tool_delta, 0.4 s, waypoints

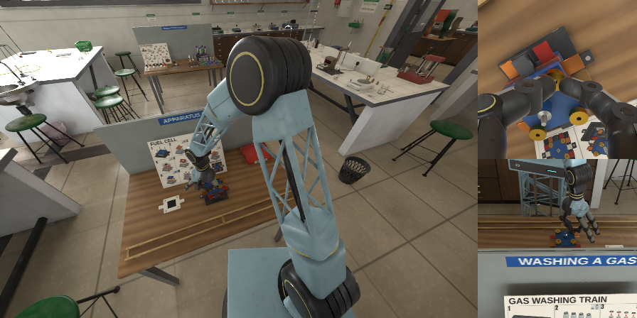R -173 745 485, 0 100 0, -98 0 20, 2, tips 0 -14 172, 30 112 167, 0 12 174, -30 111 167. Camera 1644, 0 73 69, 100 0 0

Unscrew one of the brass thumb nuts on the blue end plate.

R499498505500500414506t500491503i500508494m500507502r500508494
